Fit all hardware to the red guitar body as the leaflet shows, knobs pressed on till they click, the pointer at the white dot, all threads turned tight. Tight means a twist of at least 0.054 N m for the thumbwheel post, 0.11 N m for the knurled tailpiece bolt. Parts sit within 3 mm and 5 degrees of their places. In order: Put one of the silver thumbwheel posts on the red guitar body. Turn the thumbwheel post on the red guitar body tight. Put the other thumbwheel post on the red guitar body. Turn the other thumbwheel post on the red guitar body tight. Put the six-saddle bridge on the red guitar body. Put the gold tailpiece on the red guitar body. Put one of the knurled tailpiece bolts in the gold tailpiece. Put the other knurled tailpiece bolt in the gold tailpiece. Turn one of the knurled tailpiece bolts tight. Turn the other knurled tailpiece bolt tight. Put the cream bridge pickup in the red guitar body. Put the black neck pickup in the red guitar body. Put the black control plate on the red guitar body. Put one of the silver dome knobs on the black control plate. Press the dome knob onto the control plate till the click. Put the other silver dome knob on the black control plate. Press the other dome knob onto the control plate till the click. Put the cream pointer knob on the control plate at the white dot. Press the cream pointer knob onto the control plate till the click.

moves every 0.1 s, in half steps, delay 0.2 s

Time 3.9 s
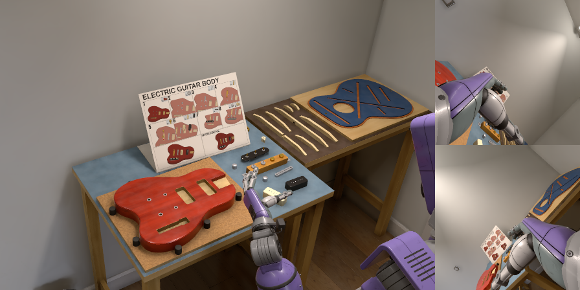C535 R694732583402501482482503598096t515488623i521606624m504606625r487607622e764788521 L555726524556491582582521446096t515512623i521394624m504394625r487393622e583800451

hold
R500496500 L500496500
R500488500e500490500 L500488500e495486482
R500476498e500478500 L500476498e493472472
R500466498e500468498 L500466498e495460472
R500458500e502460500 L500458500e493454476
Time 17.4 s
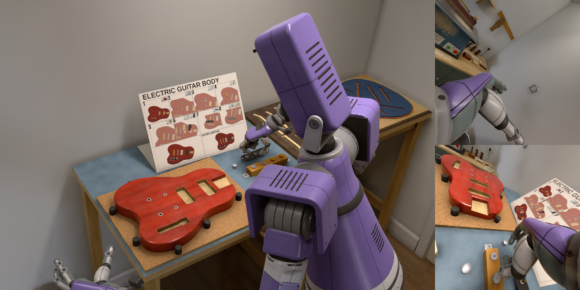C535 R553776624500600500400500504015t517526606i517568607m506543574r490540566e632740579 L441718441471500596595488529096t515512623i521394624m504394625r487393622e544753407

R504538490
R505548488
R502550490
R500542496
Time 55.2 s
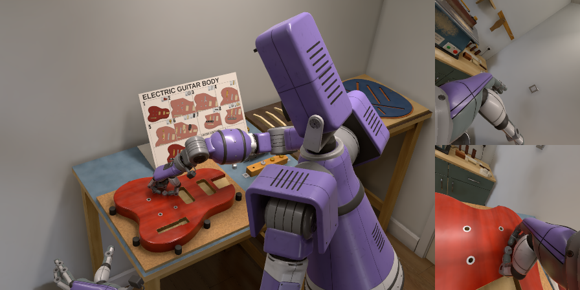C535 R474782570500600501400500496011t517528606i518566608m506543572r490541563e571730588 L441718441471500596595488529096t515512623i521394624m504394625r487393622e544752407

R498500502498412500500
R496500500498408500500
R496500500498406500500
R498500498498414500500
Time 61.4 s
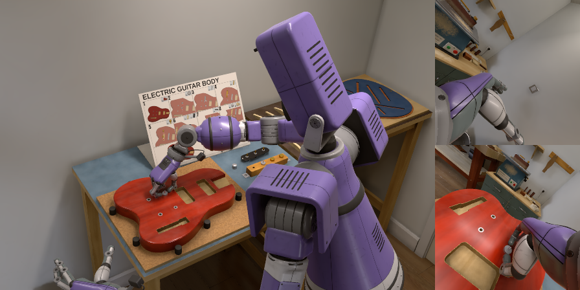C535 R473782570500600500442500418012t517528607i517566608m506544566r490541559e559722586 L441718441471500596595488529096t515512623i521394624m504394625r487393622e544752407

R500498498500464500500
Rm500499502r500500503
Ri500499500m500499505r500499505
Rt501500500m500500506r500499505
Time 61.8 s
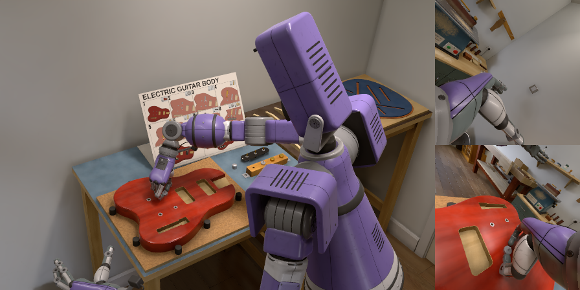C535 R473782569499600499463499407012t517528607i517566608m506544567r490541559e549719579 L441718441471500596595488529096t515512623i521394624m504394625r487393622e544752407

Rm500500505r500499504
Rt501505500i501496500m500500504r500500503
Ri501495500
Ri501495500
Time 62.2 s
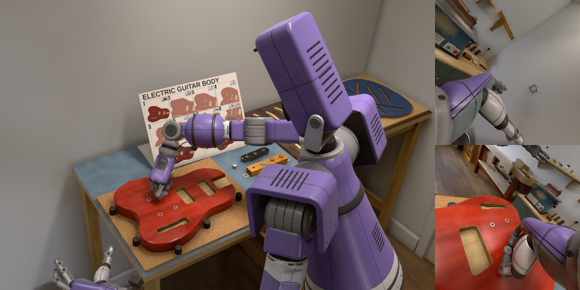C535 R473782569500600500463500407008t518530607i518563608m506543574r490540565e549719579 L441718441471500596595488529096t515512623i521394624m504394625r487393622e544752407

Rt500498499i500499499
R500502500500510500500t500500498i500497498m500500499
R500502502500532500500t500503497i500495497m500500497r500500497
R500500502502554500500t501506497i501495497
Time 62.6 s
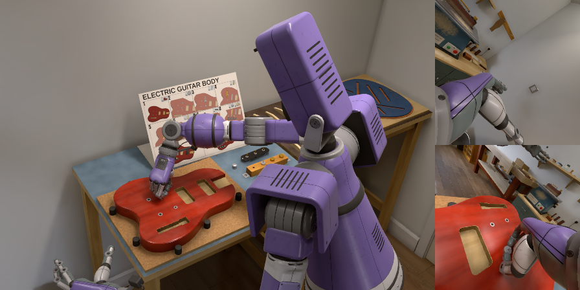C535 R473782569500600500460500408008t518530606i518562608m506543574r490541566e550719580 L441718441471500596595488529096t515512623i521394624m504394625r487393622e544752407

R502500504502572500500m500500497r500500497e568516547
R502500502500584500500t501506498i501494498m500500497r500500497
R502500500498588500500t500505499m500500497r500500497e561528523
R502500498498588502500m500500497e552556492
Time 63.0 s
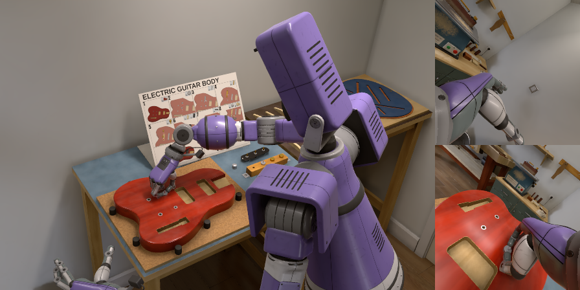C535 R474782570501600501415501447005t518532606i518561607m507543570r490541562e563723589 L441718441471499596595488529096t515512623i521394624m504394625r487393622e544752408

R502502500498592502500m500500497r500500497e539564474
R502502500500596502500
R502502500500600500500m500500497r500501497
R502500500500606500500
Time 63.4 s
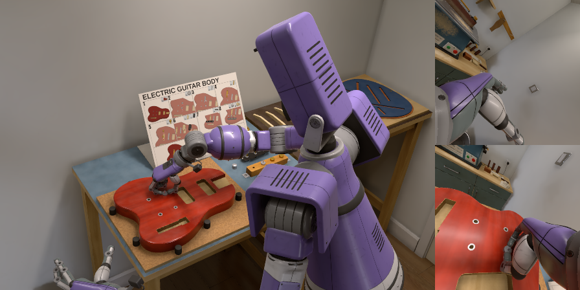C535 R474782570500600500401500513005t517532606i518561608m507543567r490541558e572734585 L441718441471500596595488529096t515512623i521394624m504394625r487393622e544752407

R502500500502600500500
R500500500502580500500m500501498r500501499
R500502500502556500500
R500502500502528498500
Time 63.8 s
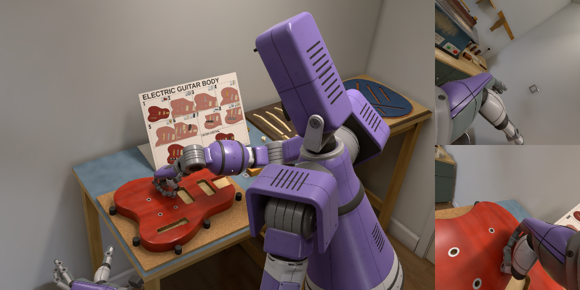C535 R474782570499600499430500571005t516532607i518560608m507544564r490542557e566742573 L441718441471500596595488529096t515512623i521394624m504394625r487393622e544752407

hold
hold
hold
R498502500500504498500t504509495i501492496
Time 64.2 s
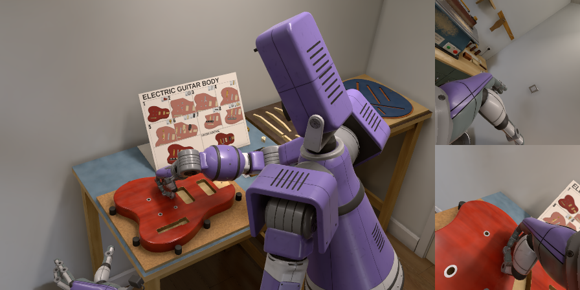C535 R475782570499600500435499576006t515532607i518560608m507544563r490542556e564742570 L441718441471500596595488529096t515512623i521394624m504394625r487393622e544752407

R500502500500516498500t504511494i502490495m500501500
R500502498500526498500r499501500
R498502498500532498500
R498502498500534500500m500500499
R498502498500536500500t505511494
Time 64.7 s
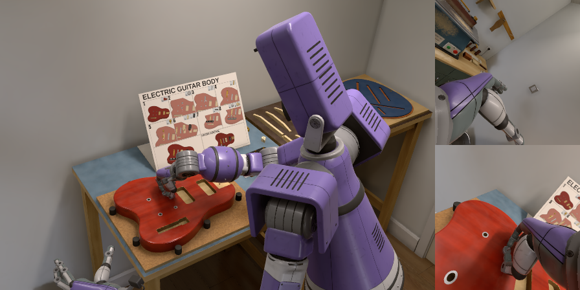C535 R475782570499600500446499584006t516532607i519560608m507545563r490543556e561743567 L441718441471500596595488529096t515512623i521394624m504394625r487393622e544752407

R498502498500536498500
R498502498500534498500
R498502498500534498500
R498502498498536498500e469486477
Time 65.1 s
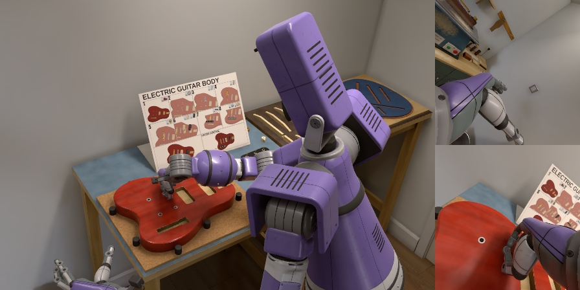C535 R475782570499600500472499596006t514532607i519560608m507545562r489543556e556743561 L441718441471500596595488529096t515512623i521394624m504394625r487393622e544752407

R498502498498534498500
R498502498500534498500
R496502498500536498500
R498502498500536498500t507511494e467476481
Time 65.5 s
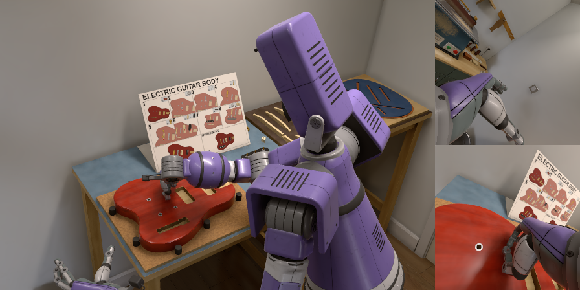C535 R475782570499600500498500600006t514532607i519560608m507545562r489543556e551740556 L441718441471500596595488529096t515512623i521394624m504394625r487393622e544752407

R498502498500532498500
R498502498498520498500
Rt508511493
R496502500
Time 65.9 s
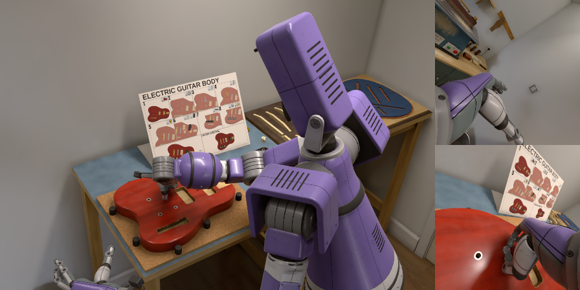C535 R475782569499600500518500598005t514532607i519560608m507545562r489543556e546737553 L441718441471500596595488529096t515512623i521394624m504394625r487393622e544752407

R496502500500500498500
hold
hold
R498502500500500500500t509512493
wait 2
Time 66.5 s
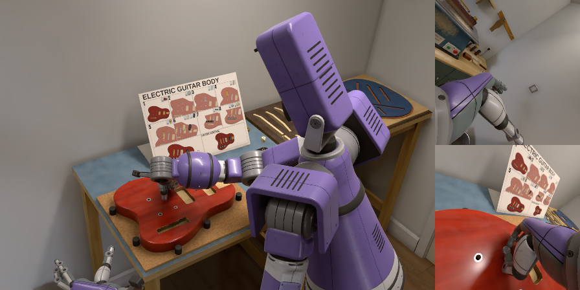C535 R475782569499600501520500598005t514532607i519560608m507545562r489543556e546737553 L441718441471499596595488529096t515512623i521394624m504394625r487393622e544752407

hold
Rt505507496i500494497
Rt501501500i500499500
Rt500499500i500501500
Rt500498500i500502500
R498502500t501497500i500503500
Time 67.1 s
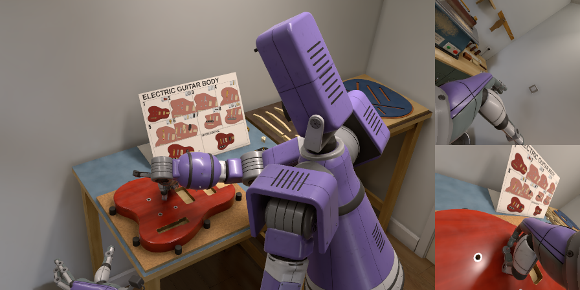C535 R475782570498600501520500598006t513532607i518561608m507545562r489543556e546737553 L441718441471499596595488529096t515512623i521394624m504394625r487393622e544752407

Rt501497500i500503500
Rt501497500
Rt500498500
Rt501500500i499501500m500499504r500498503
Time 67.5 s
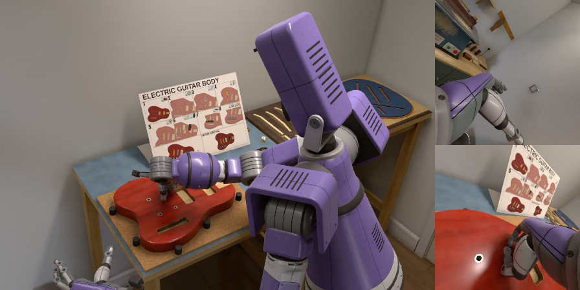C535 R475782570499600500520500598011t514528607i518564608m507545562r489543556e546737553 L441718441471500596595488529096t515512623i521394624m504394625r487393622e544752407

Rt502501500m500498507r500499505
Rm500499508r501499505
Rt502501500m500499507r501499506
Rm500500505
Rr500499504
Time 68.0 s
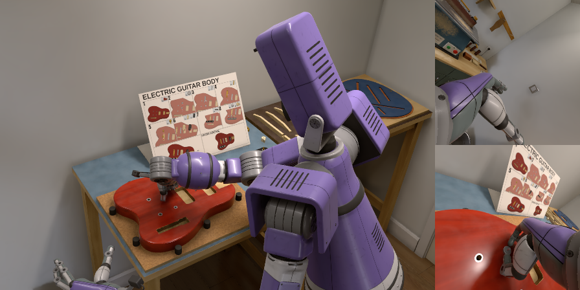C535 R475782569499600500520500598010t516528607i518565608m507543570r490542561e546737552 L441718441471500596595488529096t515512623i521394624m504394625r487393622e544752407

hold
R502492502t500496500i499504500
R504472504m500500501
R517462513500496498500i500503500
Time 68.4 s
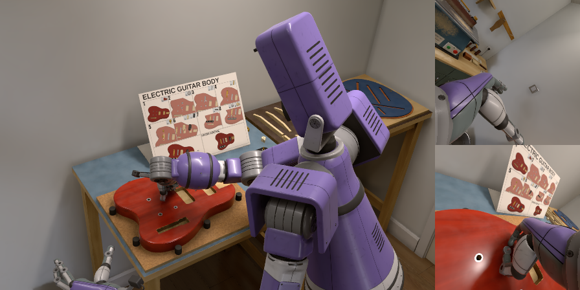C535 R475782569499600500520500598010t517529607i518565608m507543573r490541566e546737553 L441718441471500596595488529096t515512623i521394624m504394625r487393622e544752407

R543468530500484498500i500501500
R564480545498474500500
R568488547498468500500
R566492545500466498500
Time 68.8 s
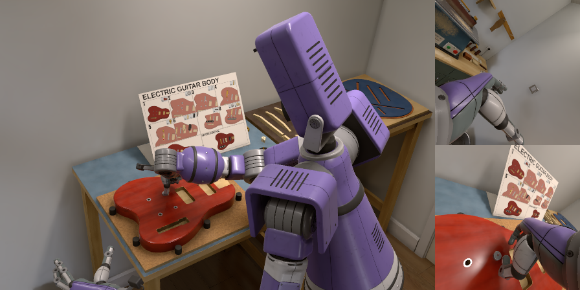C535 R483774575499600500509500600016t517525607i517568608m507543574r490541566e555741562 L441718441471499596595488529096t515512623i521394624m504394625r487393622e544752407

R562494543500464498500e585510568
R562496543500464500500e587502566
R562498541500466500500e590498558
R562498541500466498500
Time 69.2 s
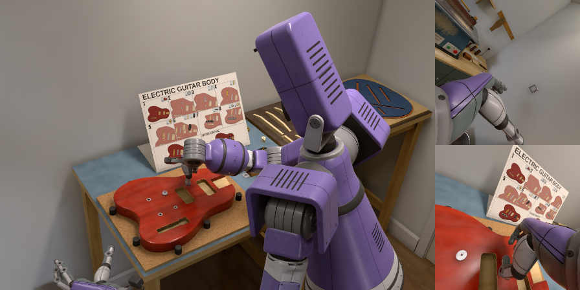C535 R496773584500600500485500599016t517525607i517568608m507543574r490541566e574744576 L441718441471499596595488529096t515512623i521394624m504394625r487393622e544752407

R562498543500466498500
R562500543498466500500
R564500543498466500500
R564500543500466500500
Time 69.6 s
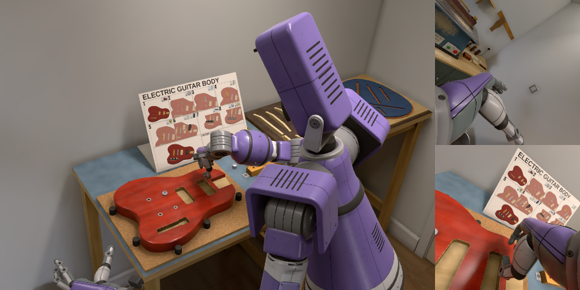C535 R510773592500600500460500592016t517525607i517568608m507543574r490541566e595741587 L441718441471499596595488529096t515512623i521394624m504394625r487393622e544752407

R562500543500466500500
R562502543500466500500e596424538
R562502543500466500500
R562502543500466500500
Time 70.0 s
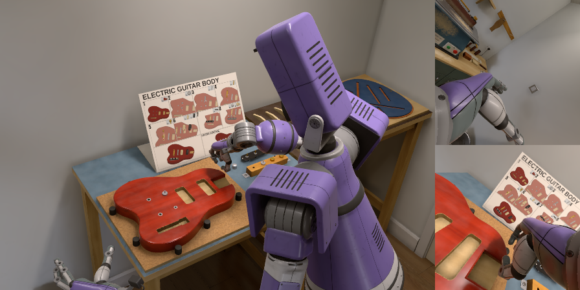C535 R526773603500600501435500576016t517525607i517568608m507543574r490541566e617728595 L441718441471499596595488529096t515512623i521394624m504394625r487393622e544752407

R564504543500464500500
R562504543498464500500
R562504543498466500500
R562506543500466500500
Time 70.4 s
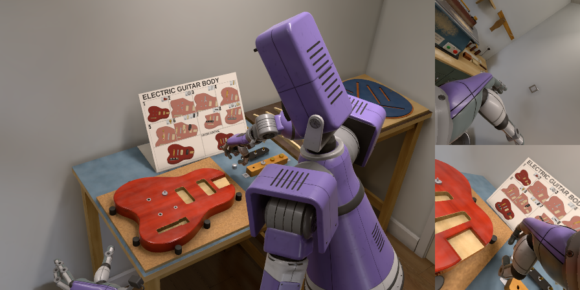C535 R538773611500600501419500558016t517525607i517568608m507543574r490541566e632703601 L441718441471499596595488529096t515512623i521394624m504394625r487393622e544752407

R562508543500464500500
R562510543498468500500
R564512543500474500500
R554516538500480502500
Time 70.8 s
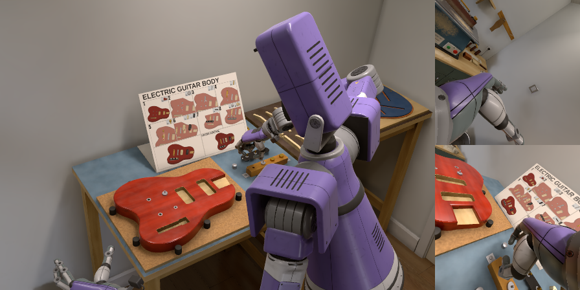C535 R552775620501600501406500535016t517525607i517568608m507543574r490541566e630677603 L441718441471499596595488529096t515512623i521394624m504394625r487393622e544752407

R539522526
R523524515500496500500
R510514506
hold
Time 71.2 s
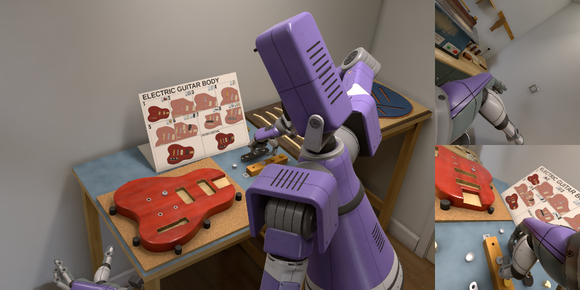C535 R563779627500600501403499523016t517525607i517568608m507543574r490541566e626672604 L441718441471500596595488529096t515512623i521394624m504394625r487393622e544752407

hold
hold
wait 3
R500522500498500500500
R498542500496500498500
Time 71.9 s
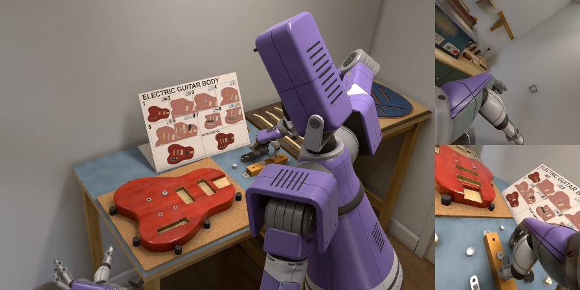C535 R563780627500600501403499523016t517525607i517568608m507543574r490541566e626673604 L441718441471500596595488529096t515512623i521394624m504394625r487393622e544752407

R500546500
R500536502
R502520502
hold
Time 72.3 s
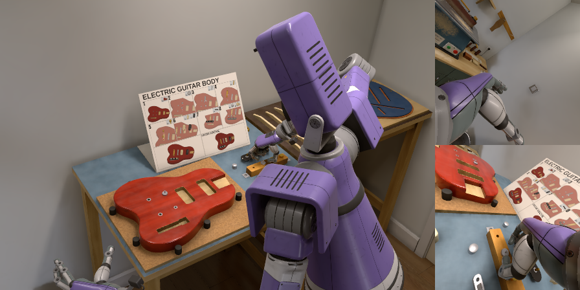C535 R563789627501600499403501523016t517525607i517568608m507543574r490541566e624680606 L441718441471500596595488529096t515512623i521394624m504394625r487393622e544752407

R500500500
hold
hold
hold
hold
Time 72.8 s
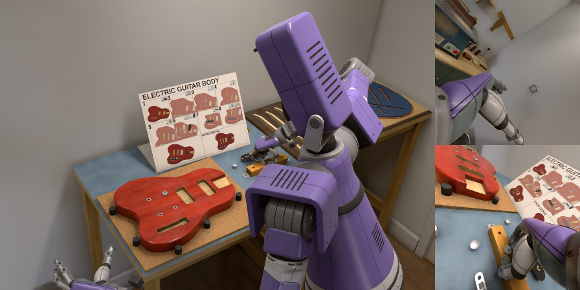C535 R563789627501600499403501523016t517525607i517568608m507543574r490541566e625681606 L441718441471500596595488529096t515512623i521394624m504394625r487393622e544752407

Rt500505499i500495500
hold
Ri501495500
Ri501495500
Rt501501500i501495500
Rt500502500i500495500
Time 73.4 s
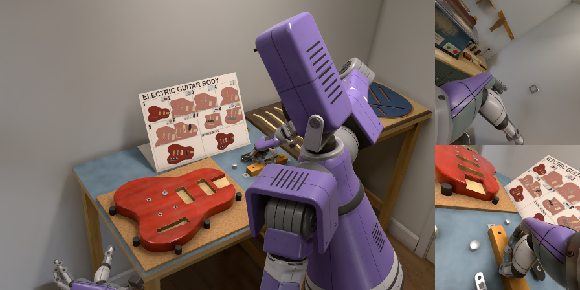C535 R563789627501600499403501523008t517530606i518563608m507543574r490541566e625681606 L441718441471500596595488529096t515512623i521394624m504394625r487393622e544752407

R500502500t500499500i500499499
R500504500t500502499i500498498m500500498r500500499
Rt501504498i501496497m500500497r500500497
Rt501505498m500500497
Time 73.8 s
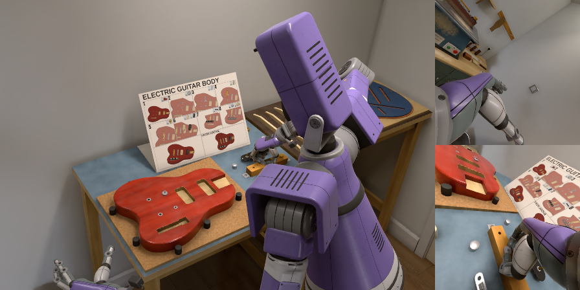C535 R563790627501600499403501523007t517530606i518560607m507543573r490541565e625681606 L441718441471500596595488529096t515512623i521394624m504394625r487393622e544752407

Rt500505498i501494498m500500497r500500497
Rm500500497r500500497
R500504500m500500497
Rm500500497r500500497
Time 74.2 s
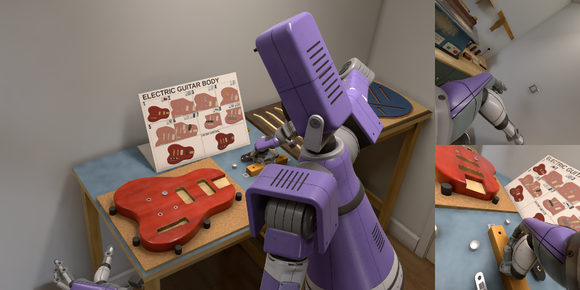C535 R563790627501600499403501523005t518532606i518561607m507543570r490541562e625681606 L441718441471500596595488529096t515512623i521394624m504394625r487393622e544752407

hold
Rm500500497r500501497
hold
Rm500500497r500501498
hold
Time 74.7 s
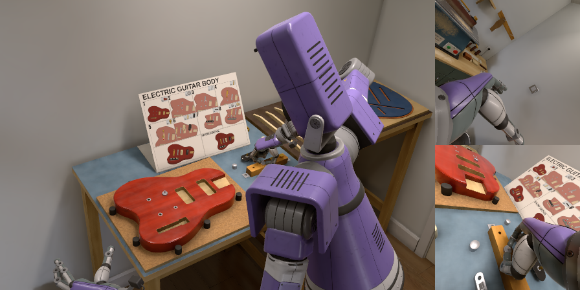C535 R563790627500600499403501523005t518532606i518561607m507543565r490542558e625681606 L441718441471499596595488529096t515512623i521394624m504394625r487393622e544752407

Rm500501498r500501498e514510495
hold
R500504500
hold
